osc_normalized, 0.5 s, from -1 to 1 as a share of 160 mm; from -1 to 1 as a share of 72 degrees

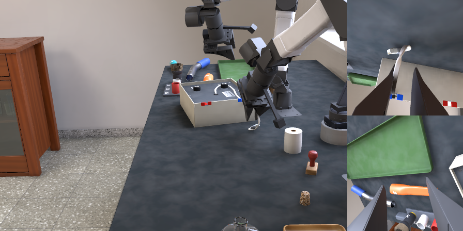R 194 -471 173, -26 -47 -84, 23 82 -53, 60. L 222 -106 46, 10 -65 -75, 99 13 1, 26. Camera 537 1012 478, -7 -94 -34, -99 9 -5

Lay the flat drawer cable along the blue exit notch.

[0.000, 0.000, 0.000, 0.000, 0.000, 0.000, -0.59, 0.008, -0.015, 0.112, 0.011, 0.003, -0.001, -0.23]
